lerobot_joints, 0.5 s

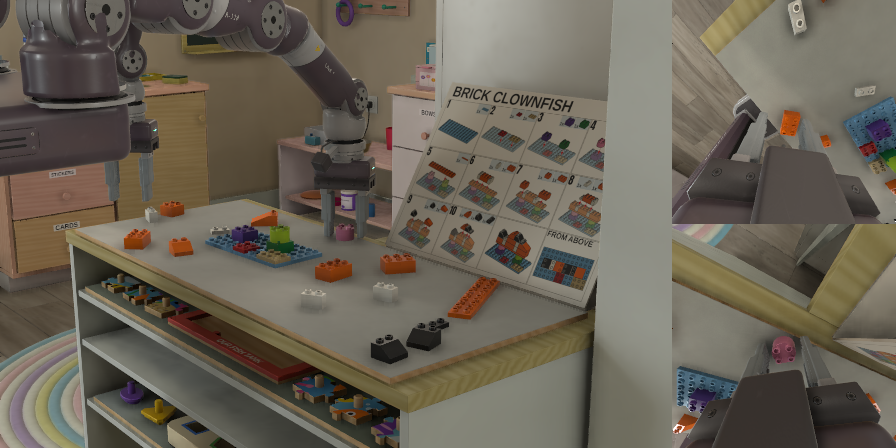R joints -16 87 4 37 0 52 -20, 592 -35 26, 0 0 -100, 60 -80 0, 46. L joints 1 30 36 119 1 -5 43, 312 195 91, 0 0 -100, 71 -70 0, 46. Torso joints 795. Base. Camera -455 -1345 472, 60 76 -25, 79 -62 -1
{"right_j1.pos": -16.2, "right_j2.pos": 87.0, "right_j3.pos": 3.5, "right_j4.pos": 37.4, "right_j5.pos": -0.3, "right_j6.pos": 52.1, "right_j7.pos": -20.4, "right_grip.pos": 49, "left_j1.pos": 1.3, "left_j2.pos": 29.8, "left_j3.pos": 36.2, "left_j4.pos": 119.0, "left_j5.pos": 0.8, "left_j6.pos": -5.3, "left_j7.pos": 43.3, "left_grip.pos": 49, "t1.pos": 794.8, "forward.pos": 0.0, "left.pos": 0.0, "turn_left.pos": 0.0}

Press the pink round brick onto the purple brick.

{"right_j1.pos": -16.2, "right_j2.pos": 87.9, "right_j3.pos": 3.0, "right_j4.pos": 36.5, "right_j5.pos": -0.3, "right_j6.pos": 52.6, "right_j7.pos": -20.3, "right_grip.pos": 7, "left_j1.pos": 1.2, "left_j2.pos": 29.9, "left_j3.pos": 36.2, "left_j4.pos": 119.0, "left_j5.pos": 0.8, "left_j6.pos": -5.3, "left_j7.pos": 43.3, "left_grip.pos": 49, "t1.pos": 794.7, "forward.pos": 0.1, "left.pos": 0.0, "turn_left.pos": 0.0}
